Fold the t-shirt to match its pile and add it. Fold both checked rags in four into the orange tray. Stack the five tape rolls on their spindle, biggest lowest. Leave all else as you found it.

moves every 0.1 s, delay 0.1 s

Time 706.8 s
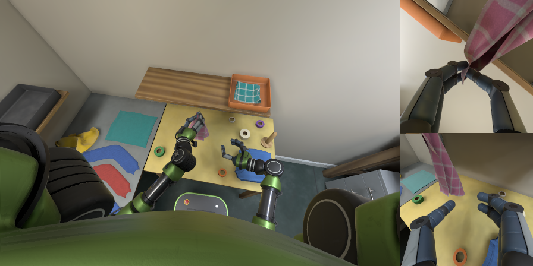C563 R535677324458541581589500546041t500470646i512528647m488529647e541647207 L497647349549499587425550543000t500504641i512495645m488496644e423648231

R496509506504494503500t500505499i500497499m500497499
R494513509505492504500t500501500i500499500m500499500
R491517511507490505500t500504499i500497499m500497499
R489520513508488506500t500501500i500498500m500498500
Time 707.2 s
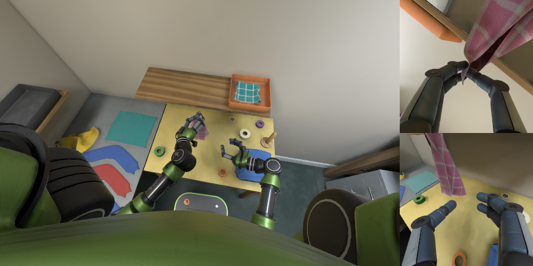C563 R533680326452536580586501551036t500473645i512527646m488527646e544649212 L497647349549499587425550543000t500504641i512495645m488496644e424648231

R487521514509487506500t500504500
R486521514509486507500t500501501m500498501
R485519512509486507500t500503499i500498500m500498500
R484518511507486508500t500499500i500499500m500499500
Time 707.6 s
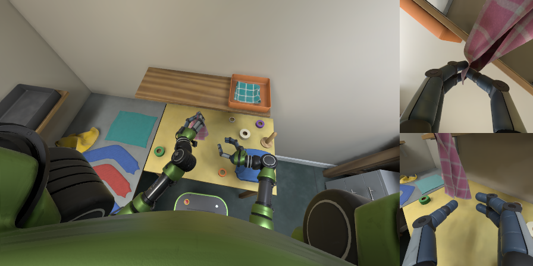C563 R528687330439524575578501563032t500476646i512525646m488525647e548652222 L497647349549500587425550543000t500504641i512495645m488496644e423648231

R481517510504486509500
R479517510501487511500
R477516509499487512500
R476514509498487512500
